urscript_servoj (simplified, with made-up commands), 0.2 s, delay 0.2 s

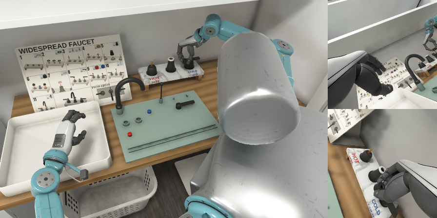R joints 91 82 -64 104 75 -73 30, 523 -457 146, 0 0 -100, 99 -12 0, 18, tips 15 29 124, 22 62 125, 4 62 126. L joints 48 42 -34 98 126 -29 -57, 588 109 148, 35 -78 -52, -37 39 -84, 40, tips 15 -19 124, 21 -75 125, 4 -74 125. Torso joints 230. Base. Camera 81 375 709, 40 -60 -69, -82 -57 2
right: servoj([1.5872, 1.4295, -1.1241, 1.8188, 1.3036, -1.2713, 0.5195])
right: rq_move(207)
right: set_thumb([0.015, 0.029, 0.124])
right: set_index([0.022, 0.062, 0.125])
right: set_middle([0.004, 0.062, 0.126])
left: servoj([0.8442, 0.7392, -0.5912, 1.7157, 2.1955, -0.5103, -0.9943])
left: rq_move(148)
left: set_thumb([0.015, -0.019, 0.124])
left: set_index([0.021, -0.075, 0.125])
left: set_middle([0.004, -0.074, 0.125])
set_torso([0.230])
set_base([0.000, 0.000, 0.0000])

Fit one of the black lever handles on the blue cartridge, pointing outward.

right: servoj([1.5891, 1.4011, -1.0863, 1.5391, 1.3647, -1.2555, 0.2548])
right: rq_move(246)
right: set_thumb([0.017, 0.055, 0.115])
right: set_index([0.020, 0.047, 0.120])
right: set_middle([0.005, 0.051, 0.121])
left: set_thumb([0.014, -0.019, 0.124])
left: set_middle([0.004, -0.075, 0.125])
set_base([0.000, 0.000, -0.0005])
